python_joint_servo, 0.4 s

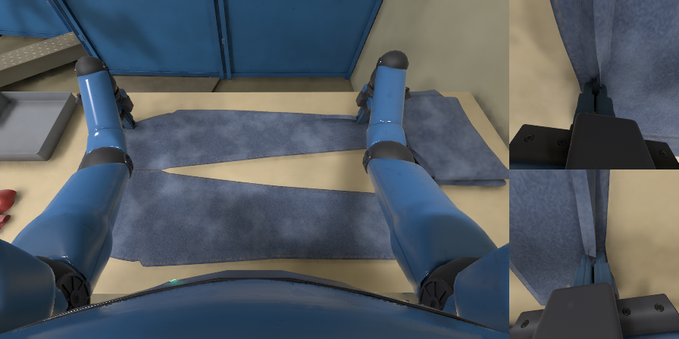R joints 16 51 50 0 -101 -106, 678 -387 816, 0 0 -100, 100 0 0, 7. L joints 22 50 52 0 -101 -112, 655 446 816, 1 0 -100, -100 1 -1, 7. Torso joints 553. Base. Head 0 60. Camera 96 0 1462, 50 0 -87, 0 -100 0
right.servo_j([0.277, 0.883, 0.879, -0.003, -1.761, -1.850])
right.gripper.move(0.007)
left.servo_j([0.383, 0.867, 0.909, 0.005, -1.771, -1.960])
left.gripper.move(0.007)
torso.move(0.553)
base.move(0.000, 0.000, 0.000)
head.move(0.000, 1.049)

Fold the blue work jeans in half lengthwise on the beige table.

right.servo_j([0.301, 0.747, 1.197, 0.026, -1.857, -1.859])
left.servo_j([0.408, 0.746, 1.189, 0.035, -1.851, -1.965])
left.gripper.move(0.005)
head.move(-0.002, 1.049)
